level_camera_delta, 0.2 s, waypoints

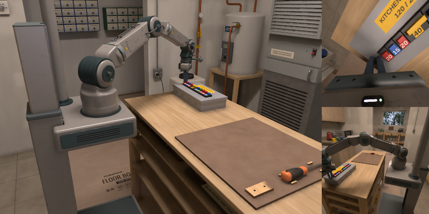R 155 443 1512, 0 100 1, -33 1 -94, 10. Base. Camera 521, 0 38 93, 100 0 0

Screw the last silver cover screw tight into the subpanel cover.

R500503500500557500490 B500500500
